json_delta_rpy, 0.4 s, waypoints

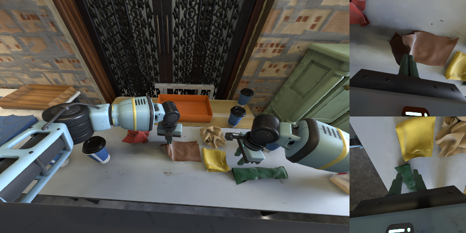R 409 -268 134, 0 0 -100, 100 -1 0, 30. L 503 50 101, 0 3 -100, -3 -100 -3, 2. Base. Head 3 45. Camera 161 4 630, 71 4 -71, 5 -100 0

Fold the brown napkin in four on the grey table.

{"right": {"position": {"x": 0.0, "y": 0.0, "z": -0.4}}, "left": {"position": {"x": 0.0, "y": -49.1, "z": 6.7}, "rotation": {"roll": 2.2, "pitch": -0.1, "yaw": 0.0}, "grip": 0.00}, "base": {"forward": 0.0, "left": -0.1, "turn_left": 0.0}}
